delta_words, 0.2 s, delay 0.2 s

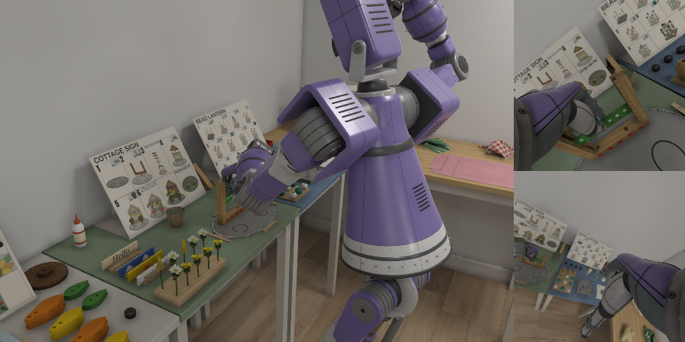R 369 211 1530, 0 100 0, -68 0 73, 96, tips 15 -12 123, 21 106 124, 4 106 125, -13 107 122. L -83 696 1467, -7 100 6, 82 9 -56, 1, tips 15 -39 124, 22 -56 126, 3 -55 126, -10 -40 66. Base. Camera 799, 0 39 92, 100 0 0

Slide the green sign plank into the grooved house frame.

R right 0 L right 1 down 47 near 1 tipaway 0 close 1t501488496i499506498m501506497r500500500
